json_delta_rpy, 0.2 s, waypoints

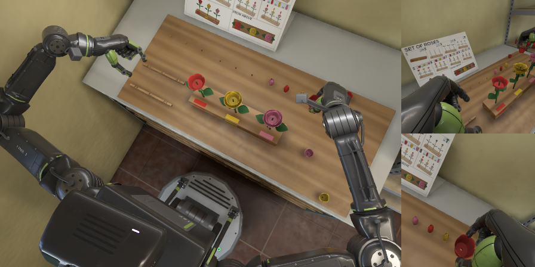R 593 -215 177, 0 21 -98, 100 0 1, 24, tips 15 19 124, 15 73 125, 6 43 69, -10 40 62, -21 39 56. L 418 315 269, -11 -52 -85, -95 30 -7, 31, tips 15 -15 125, 15 -79 126, 6 -44 74, -10 -40 66, -22 -39 59. Base. Camera 231 -142 1017, 12 22 -97, 49 -86 -14

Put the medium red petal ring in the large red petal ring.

{"right": {"position": {"x": -13.0, "y": 46.7, "z": 16.9}, "rotation": {"roll": 0.0, "pitch": 0.1, "yaw": 2.0}, "grip": 0.09, "thumb": {"thumb_x": 0.2, "thumb_y": 4.6, "thumb_z": -0.5}, "index": {"index_x": 0.4, "index_y": -4.6, "index_z": -0.6}, "middle": {"middle_x": 0.0, "middle_y": 0.0, "middle_z": -0.1}, "ring": {"ring_x": -0.1, "ring_y": 0.2, "ring_z": -0.2}, "little": {"little_x": 0.3, "little_y": 0.0, "little_z": -0.1}}, "left": {"position": {"x": 0.1, "y": -0.2, "z": 0.0}, "thumb": {"thumb_x": 0.0, "thumb_y": -0.1, "thumb_z": 0.0}, "index": {"index_x": 0.0, "index_y": -0.1, "index_z": 0.0}, "middle": {"middle_x": 0.0, "middle_y": 0.0, "middle_z": 0.1}, "ring": {"ring_x": 0.0, "ring_y": 0.1, "ring_z": 0.0}, "little": {"little_x": 0.2, "little_y": 0.0, "little_z": 0.1}}, "base": {"forward": -0.1, "left": 0.2, "turn_left": 0.0}}
